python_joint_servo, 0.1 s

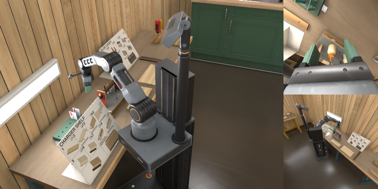R joints 85 45 75 7 62 108, 127 -547 201, 10 4 -99, -28 -96 -7, 68. Torso joints 561. Base. Camera 709 927 1305, -45 -65 -61, -80 60 -5
arm.servo_j([1.485, 0.781, 1.305, 0.122, 1.090, 1.885])
arm.gripper.move(0.068)
torso.move(0.561)
base.move(0.000, 0.000, 0.000)

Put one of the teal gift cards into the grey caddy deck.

arm.servo_j([1.443, 0.801, 1.300, 0.151, 1.080, 1.744])
